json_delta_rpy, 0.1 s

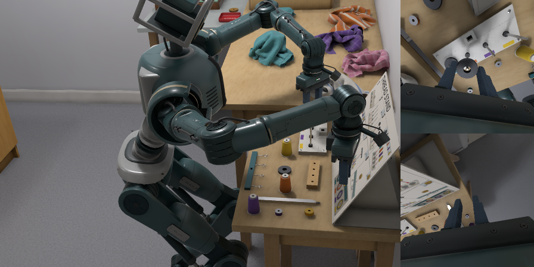R 478 -419 203, 1 0 -100, -33 -94 -1, 22. L 448 121 107, 0 0 -100, -77 -64 0, 41. Base. Camera 290 -1539 1021, -12 85 -52, 99 8 -9

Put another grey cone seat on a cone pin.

{"left": {"position": {"x": -0.3, "y": -0.3, "z": -12.7}, "grip": 0.32}}
